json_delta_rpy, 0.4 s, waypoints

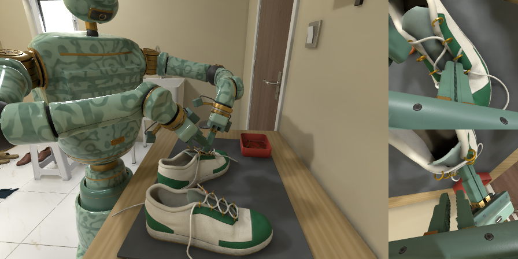R 534 60 148, 15 72 -68, -90 38 21, 11. L 511 112 91, -12 -42 -90, -61 74 -27, 1. Base. Camera 871 -385 406, -59 72 -37, 77 64 0

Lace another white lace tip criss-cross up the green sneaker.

{"right": {"position": {"x": -34.7, "y": 6.6, "z": 3.3}, "rotation": {"roll": -13.4, "pitch": -24.0, "yaw": 19.8}}, "left": {"position": {"x": 0.0, "y": -0.2, "z": -0.6}, "rotation": {"roll": 0.0, "pitch": 0.1, "yaw": 0.0}, "grip": 0.00}}
